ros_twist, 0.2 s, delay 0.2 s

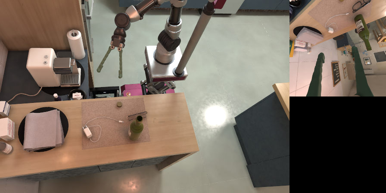R 475 341 1368, 31 76 -57, -93 36 -3, 96. Camera 504 901 2219, -20 -43 -88, -98 15 14

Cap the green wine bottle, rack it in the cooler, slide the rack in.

twist: {linear: {x: -0.163, y: 0.239, z: -0.081}, angular: {x: 0.01, y: 0.02, z: 0.33}}
gripper: {position: 0.096}
